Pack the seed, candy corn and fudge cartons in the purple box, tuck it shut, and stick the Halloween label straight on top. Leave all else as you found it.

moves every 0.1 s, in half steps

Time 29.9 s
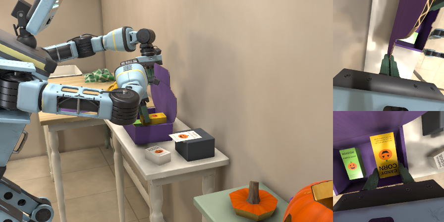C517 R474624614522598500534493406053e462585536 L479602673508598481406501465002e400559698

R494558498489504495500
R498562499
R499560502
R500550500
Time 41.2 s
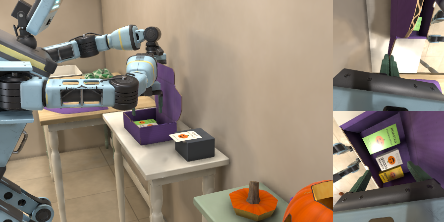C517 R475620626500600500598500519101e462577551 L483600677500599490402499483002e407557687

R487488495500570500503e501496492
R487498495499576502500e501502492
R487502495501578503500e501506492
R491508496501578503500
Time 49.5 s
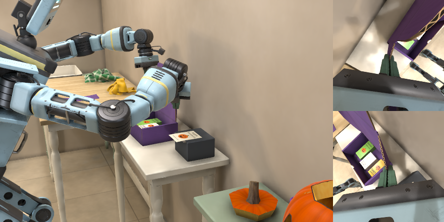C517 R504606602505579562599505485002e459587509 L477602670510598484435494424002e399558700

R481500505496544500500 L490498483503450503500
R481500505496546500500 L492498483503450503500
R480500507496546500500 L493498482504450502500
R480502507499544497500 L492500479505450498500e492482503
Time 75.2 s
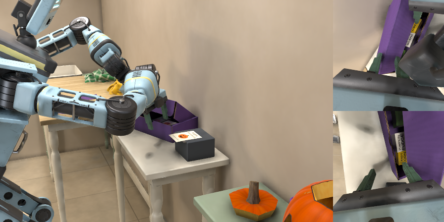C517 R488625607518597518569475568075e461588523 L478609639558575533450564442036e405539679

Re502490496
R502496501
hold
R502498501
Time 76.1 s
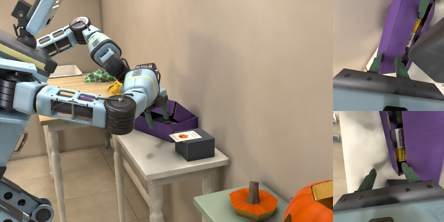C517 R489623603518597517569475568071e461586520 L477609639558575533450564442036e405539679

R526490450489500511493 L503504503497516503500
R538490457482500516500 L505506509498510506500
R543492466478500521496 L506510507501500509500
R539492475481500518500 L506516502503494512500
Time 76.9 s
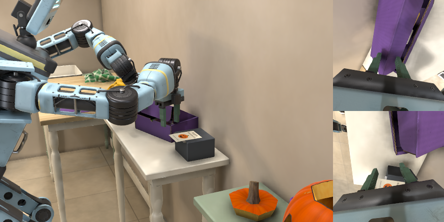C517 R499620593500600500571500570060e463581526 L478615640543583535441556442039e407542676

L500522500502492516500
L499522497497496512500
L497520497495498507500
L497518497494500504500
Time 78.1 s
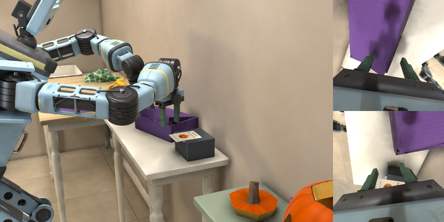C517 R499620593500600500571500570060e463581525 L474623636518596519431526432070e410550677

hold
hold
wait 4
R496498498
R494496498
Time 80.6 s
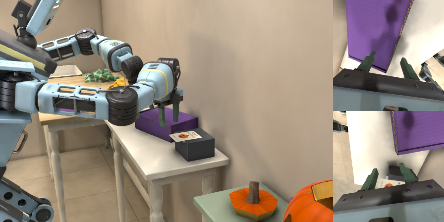C517 R498620592500600500571500570060e463581525 L473622635518597518431526432070e410551677

L500470500
L500486500
hold
hold
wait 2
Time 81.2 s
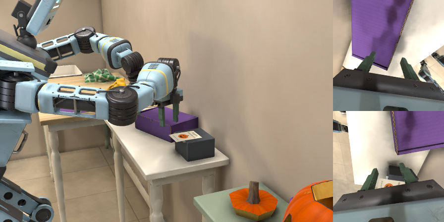C517 R498620592500600500571500570060e463581525 L473620635518597518431526432070e409549677

R508500508500500500497 L494498515497502503497
R515502517500502500494 L485498531492502508491
R525504528500504500500 L476498553488504512500
R533508536500506500496 L467498567484504517494
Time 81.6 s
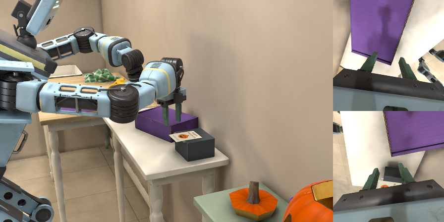C517 R502621597500600500573500569050e463580529 L470619643512599511428517432055e407549684

R537516542500506500500 L464502576482504521500e461512572
R537526542500506500500 L464512574483506519497e465514561
R528536531 L478534552487504514500
R516546520 L495556528492502508500
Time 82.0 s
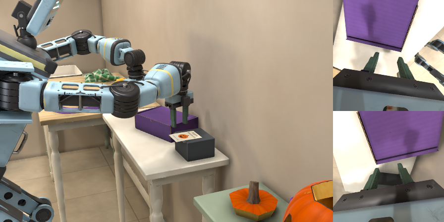C517 R508627604499600500575501566050e463580541 L464624656500600500425500434052e400553697

R510548513 L507566509
R505548509e495514511 L509566504
R501538507 L508554501
R502526505 L506540502500500500497
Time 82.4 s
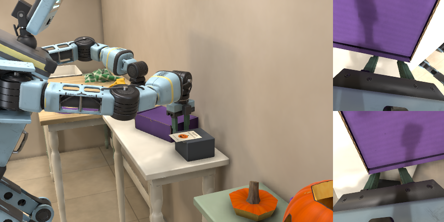C517 R509636606500600500575500566050e462584545 L465637657500600500425500434052e402561696

R501514503 L502522501500500500497
R500504500
hold
hold
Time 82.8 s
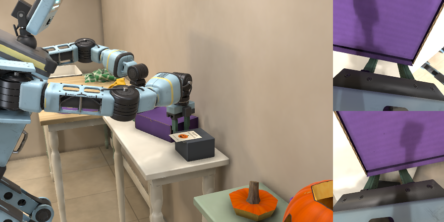C517 R510637606500600500575500566050e462584545 L466638658500600500425500434050e402563696

L500500500500500500497
hold
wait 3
R496500505 L505500493
R492500508 L509500489
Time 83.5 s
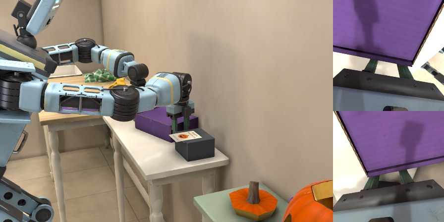C517 R509637607500600500575500566050e462584545 L466638657500600500425500434049e403563696

R492500508 L508500491
R493500506 L505500493
R490500504500502500500 L502500494500502500500
R482500501500504500500 L498500495500504500500
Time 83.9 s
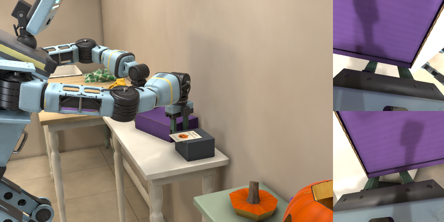C517 R508637606500600499576500566050e462585545 L467638656499600500425500434049e403564694

R468500498500508500500 L493500497500508500500
R455500494502512501500 L486500498499512497500
R444502489502516501500 L482500497499516497500e490490513
R436502486500518500500 L479500498500520500500
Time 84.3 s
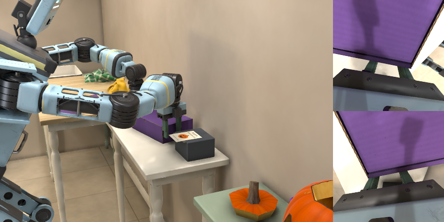C517 R499637603500600499582500557050e462587537 L463638657500600500418500442049e401563697

R434502487500520500500 L479500498500520500500
R433502489502520501500 L480500496500520500500
R433502489501520503500e496510464 L480500496500520500500
R433502489501518503500 L479500493500520500500
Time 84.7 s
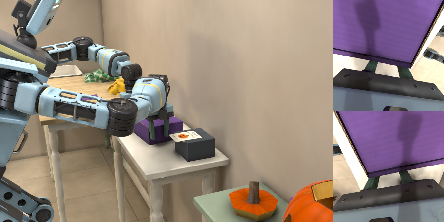C517 R486637599500600500589500545050e461590527 L458638658500600500411500455049e399562700

R439502491500516500500 L482500492500518500500
R448502495500514500500 L486500492500514500500
R461502499501510503500 L491500492500510500500
R474502504501506503500 L495500491500508500500
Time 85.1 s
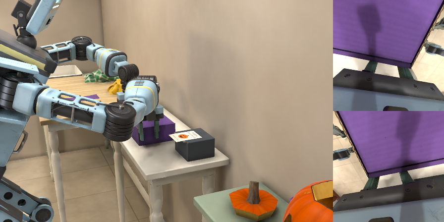C517 R478637597500600500593500536050e460592522 L455638658500600501407500464049e397561703

R484502506
hold
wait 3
R499500497500500500500 L497500501
R503498488 L493496510
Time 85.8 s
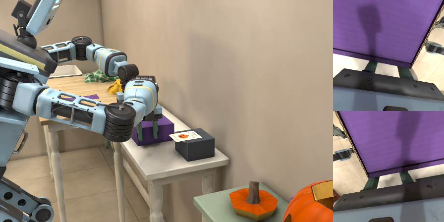C517 R477637597500600500593500536050e460593521 L455638658500600500406500465049e397561703

R505484483 L495480513
R508466482501500498500 L496460509
R514450473508496492500e502486490 L498434506500496500500e490462504
R520446463516494483496e492476436 L501420503499492502500e489454500
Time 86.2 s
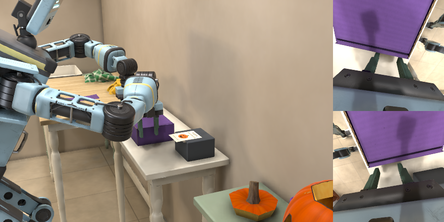C517 R479630592503600502593497537050e460591517 L454630660500600500407500464049e394557705

R524462458526490474500 L513430490500476500500e504460484
R529480458534486467495 L525452476500458500497
R530492460535484465500 L533470468500448500500
R527492462535484463500 L536480467500446500497
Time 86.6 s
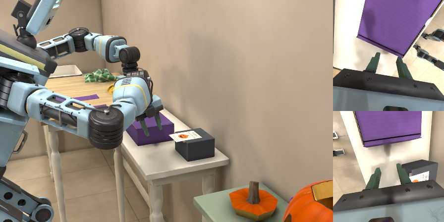C517 R485625584524594525585468541044e453589496 L459619656500600500420500440046e397551700

R525490463535484463500 L536486467500446500500
R525488463535486463496 L534486467498446499500e526490459
R527488462535486463500 L534488467498448499500e528490455
R525488461535484463500 L536486467500448500496e527490451
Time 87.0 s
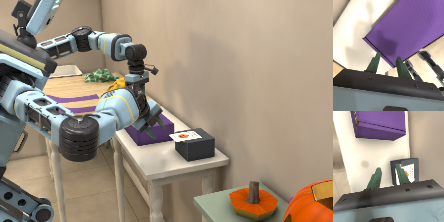C517 R490623575544575550567436537040e439587475 L466615649500600500449500414044e403549691

R523486460535484463500 L536486467500446500500
R523484462537484464495 L536486467500446500500
R520484463535486465500 L533488468500450500500
R520486463532488466500 L530488469500452500496
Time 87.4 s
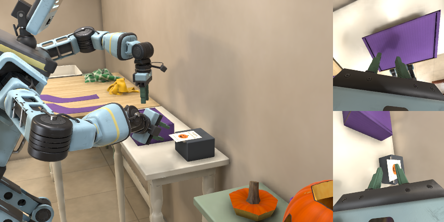C517 R494620568552550569546415526035e425580463 L473613643499600500482500402040e408549680

R514488473527488472500 L525490476501460498500
R504492484518490484500 L519492482499472497500
R504494491511492489500 L514494487498478499500
R506494492509494489500 L514494487500478500500
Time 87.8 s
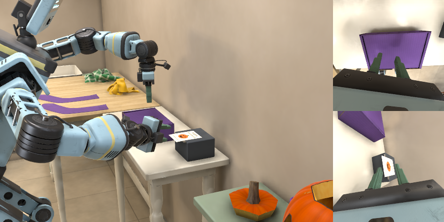C517 R497618562553527580528405513035e421580460 L478611638500600500511500401036e410549674

R506496492511496489500 L514496487500478500500e510498472
R504498491508498492500 L518494484500474500500e508496466
L521490481500468500500
L518492484500474500500
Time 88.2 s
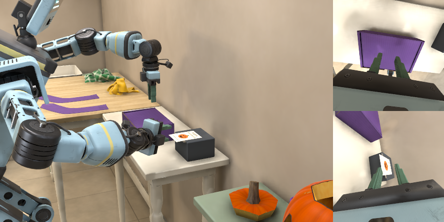C517 R498617560553520582522403509035e419583460 L482609634500600500530500405036e412549666

hold
hold
hold
hold
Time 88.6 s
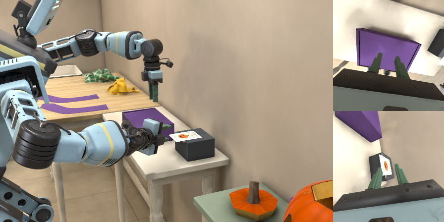C517 R498617560553520582522403509035e419584460 L483609633500600500535500406036e413550664

hold
R506516502500502500497
R511530509500502500494
R521536518500502500500
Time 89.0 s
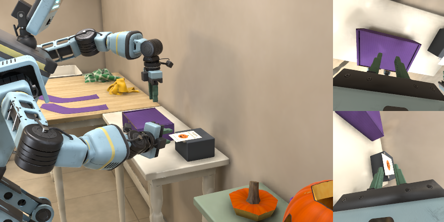C517 R499621562554520582523403509029e420587461 L483609633500600500535500406036e413550665

R526532526500502500500
R524522530500502500500
R519510527500502500471
R509500515
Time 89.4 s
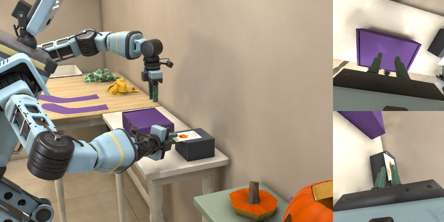C517 R504625568555520581523403508008e424594466 L483609633500600500535500406036e413550665

R503496503
hold
hold
R504486500
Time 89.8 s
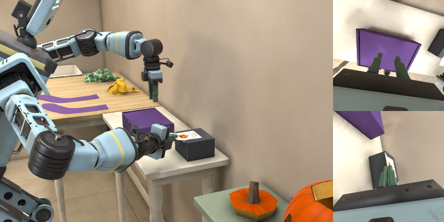C517 R504624568555520581522403508000e425594466 L483609633500600500535500406036e413550665

R510468502
R514448502
R514442504
R508444501
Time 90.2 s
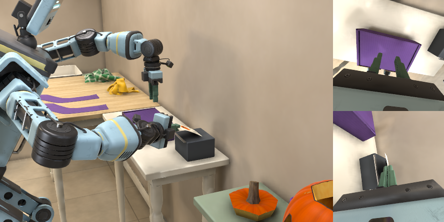C517 R506614569555520581522403508000e428586466 L483609633500600500535500406036e413550665

R503454499
R501474498
hold
hold
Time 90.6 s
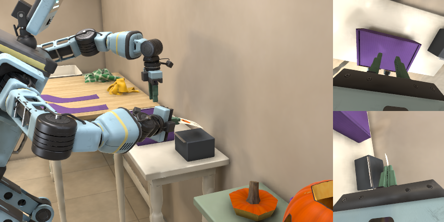C517 R507609569555520581522403509000e428581465 L483609633500600500535500406036e413550664

hold
hold
R487500516
R473502532
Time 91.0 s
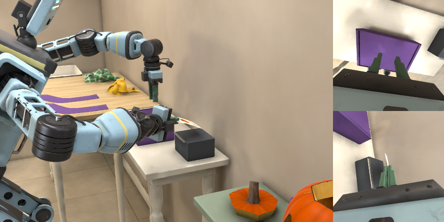C517 R505609571555520581522403509000e428582465 L483609633500600500535500406036e413550665

R458504552
R449502565
R442502575500498500500
R439504578e520548535
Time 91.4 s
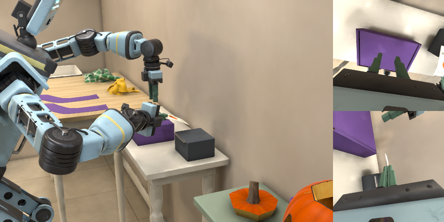C517 R494609585554520582523403509000e430592469 L483609633500600500535500406036e413550665

R436504579500498500500
R436502579
R437504577500498500500
R439504578
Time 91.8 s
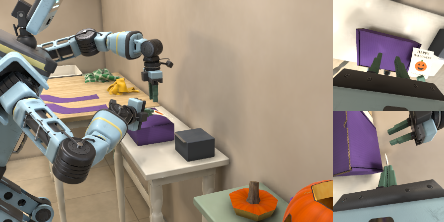C517 R480610602554520582522403509000e435604479 L483609633500600500535500406036e413550664

R440506581
R443506582500498500500
R452508582
R460512579
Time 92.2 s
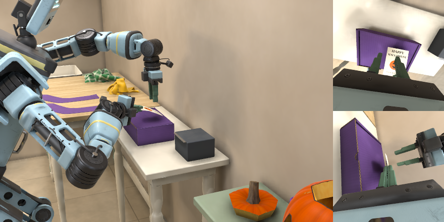C517 R469611620553520583522403509000e439617496 L483609633500600500535500406036e413550664

R472510562
R482506542
R493504521
R497502507
